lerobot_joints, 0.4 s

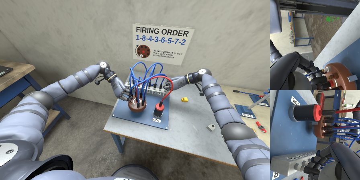R joints 54 17 -35 54 88 -82 -135, 662 -75 128, 53 47 -70, -70 71 -5, 10, tips 13 31 124, 24 56 125, 6 56 125, -10 42 56, -22 42 51. L joints 54 47 -57 88 120 -84 -142, 492 146 156, 29 -65 -70, 93 37 4, 9, tips 14 -32 125, 25 -56 126, 7 -56 126, -10 -43 55, -22 -42 51. Torso joints 708. Base. Camera 126 19 639, 65 16 -74, 24 -97 0
{"right_j1.pos": 54.0, "right_j2.pos": 16.5, "right_j3.pos": -34.5, "right_j4.pos": 54.5, "right_j5.pos": 88.1, "right_j6.pos": -81.6, "right_j7.pos": -135.2, "right_grip.pos": 10, "right_thumb_x.pos": 13.1, "right_thumb_y.pos": 31.4, "right_thumb_z.pos": 124.3, "right_index_x.pos": 24.0, "right_index_y.pos": 55.7, "right_index_z.pos": 125.3, "right_middle_x.pos": 5.8, "right_middle_y.pos": 56.4, "right_middle_z.pos": 124.8, "right_ring_x.pos": -10.5, "right_ring_y.pos": 42.2, "right_ring_z.pos": 56.1, "right_little_x.pos": -22.0, "right_little_y.pos": 42.0, "right_little_z.pos": 50.8, "left_j1.pos": 53.6, "left_j2.pos": 47.1, "left_j3.pos": -56.9, "left_j4.pos": 88.1, "left_j5.pos": 119.6, "left_j6.pos": -84.5, "left_j7.pos": -142.5, "left_grip.pos": 10, "left_thumb_x.pos": 13.9, "left_thumb_y.pos": -31.8, "left_thumb_z.pos": 124.7, "left_index_x.pos": 24.7, "left_index_y.pos": -56.4, "left_index_z.pos": 126.3, "left_middle_x.pos": 6.9, "left_middle_y.pos": -56.1, "left_middle_z.pos": 126.3, "left_ring_x.pos": -10.2, "left_ring_y.pos": -42.6, "left_ring_z.pos": 55.5, "left_little_x.pos": -21.9, "left_little_y.pos": -41.6, "left_little_z.pos": 50.7, "t1.pos": 708.3, "forward.pos": 0.0, "left.pos": 0.0, "turn_left.pos": 0.0}

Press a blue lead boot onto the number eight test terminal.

{"right_j1.pos": 54.1, "right_j2.pos": 16.3, "right_j3.pos": -34.6, "right_j4.pos": 53.8, "right_j5.pos": 88.1, "right_j6.pos": -81.5, "right_j7.pos": -135.6, "right_grip.pos": 0, "right_thumb_x.pos": 16.9, "right_thumb_y.pos": 50.8, "right_thumb_z.pos": 118.2, "right_index_x.pos": 21.9, "right_index_y.pos": 47.3, "right_index_z.pos": 122.7, "right_middle_x.pos": 5.5, "right_middle_y.pos": 48.5, "right_middle_z.pos": 120.9, "right_ring_x.pos": -10.7, "right_ring_y.pos": 42.4, "right_ring_z.pos": 56.0, "right_little_x.pos": -21.5, "right_little_y.pos": 42.0, "right_little_z.pos": 50.6, "left_j1.pos": 52.4, "left_j2.pos": 46.2, "left_j3.pos": -57.2, "left_j4.pos": 86.7, "left_j5.pos": 119.0, "left_j6.pos": -84.2, "left_j7.pos": -143.7, "left_grip.pos": 0, "left_thumb_x.pos": 17.1, "left_thumb_y.pos": -50.5, "left_thumb_z.pos": 119.1, "left_index_x.pos": 21.9, "left_index_y.pos": -45.1, "left_index_z.pos": 122.2, "left_middle_x.pos": 5.7, "left_middle_y.pos": -45.2, "left_middle_z.pos": 121.0, "left_ring_x.pos": -10.4, "left_ring_y.pos": -42.9, "left_ring_z.pos": 55.1, "left_little_x.pos": -21.2, "left_little_y.pos": -40.8, "left_little_z.pos": 51.4, "t1.pos": 708.1, "forward.pos": 0.1, "left.pos": 0.0, "turn_left.pos": 0.0}
